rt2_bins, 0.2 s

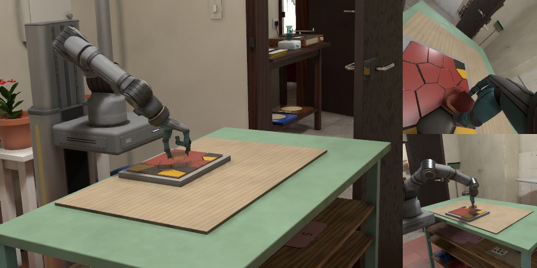R 466 -181 72, 2 1 -100, 65 76 2, 25, tips 13 12 104, 13 62 105, 5 38 53. Base. Camera 1461 -1658 552, -51 83 -23, 85 52 -4

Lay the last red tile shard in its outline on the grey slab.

0 119 122 119 129 127 138 222 128 128 128 128 128 128 128 128 128 128 128 128
